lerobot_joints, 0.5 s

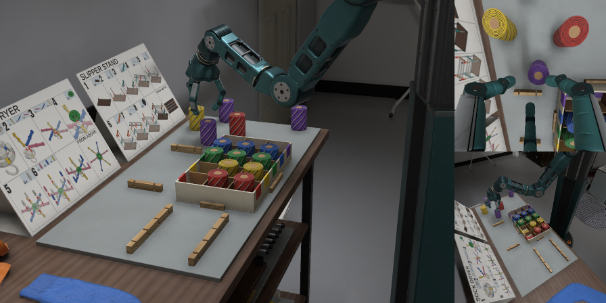R joints 39 29 91 -10 -73 -169, 485 -351 136, 8 -10 -99, -62 77 -13, 59, tips 0 -38 152, 33 19 153, -32 19 152. Torso joints 688. Base. Camera 341 1418 729, 4 -92 -39, -100 -3 -2
{"j1.pos": 38.5, "j2.pos": 28.5, "j3.pos": 90.7, "j4.pos": -9.8, "j5.pos": -73.0, "j6.pos": -168.6, "grip.pos": 40, "thumb_x.pos": 0.0, "thumb_y.pos": -37.7, "thumb_z.pos": 152.1, "index_x.pos": 33.1, "index_y.pos": 19.1, "index_z.pos": 152.7, "middle_x.pos": -32.3, "middle_y.pos": 18.6, "middle_z.pos": 152.0, "t1.pos": 687.5, "forward.pos": 0.0, "left.pos": 0.0, "turn_left.pos": 0.0}

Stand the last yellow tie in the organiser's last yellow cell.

{"j1.pos": 45.4, "j2.pos": 44.5, "j3.pos": 56.9, "j4.pos": -11.3, "j5.pos": -52.8, "j6.pos": -165.4, "grip.pos": 40, "thumb_x.pos": 0.0, "thumb_y.pos": -37.7, "thumb_z.pos": 152.1, "index_x.pos": 32.9, "index_y.pos": 19.4, "index_z.pos": 152.7, "middle_x.pos": -31.8, "middle_y.pos": 18.2, "middle_z.pos": 151.9, "t1.pos": 687.5, "forward.pos": -0.1, "left.pos": 0.0, "turn_left.pos": 0.0}
